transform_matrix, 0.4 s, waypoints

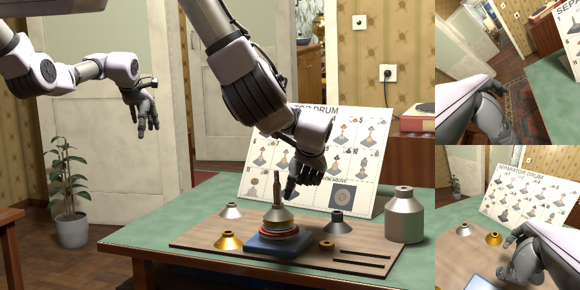R 404 -405 115, 5 38 -92, 98 -19 -3, 23, tips 15 20 124, 23 73 126, 5 43 73, -11 40 65, -27 38 58. L 635 25 224, 0 0 -100, -100 0 0, 96, tips 15 12 123, 26 -105 124, 5 -106 125, -16 -106 122, -40 -102 103. Base. Camera -1055 -567 575, 95 22 -22, 21 -98 -6
right matrix: 0.189 0.981 0.047 0.404 0.905 -0.192 0.378 -0.405 0.380 -0.029 -0.924 0.115; gripper: 0.023; thumb: 0.015 0.020 0.124; index: 0.023 0.073 0.126; middle: 0.005 0.043 0.073; ring: -0.011 0.040 0.065; little: -0.027 0.038 0.058
left matrix: 0.002 -1.000 0.001 0.635 -1.000 -0.002 0.000 0.025 0.000 -0.001 -1.000 0.224; gripper: 0.096; thumb: 0.015 0.012 0.123; index: 0.026 -0.105 0.124; middle: 0.005 -0.106 0.125; ring: -0.016 -0.106 0.122; little: -0.040 -0.102 0.103
base: 0.000 0.000 0.000

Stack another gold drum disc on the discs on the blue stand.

right matrix: 0.335 0.936 0.107 0.519 0.864 -0.350 0.363 -0.364 0.377 -0.029 -0.926 0.063; middle: 0.005 0.044 0.074; ring: -0.012 0.040 0.065
left matrix: 0.002 -1.000 0.000 0.635 -1.000 -0.002 0.000 0.025 0.000 0.000 -1.000 0.224
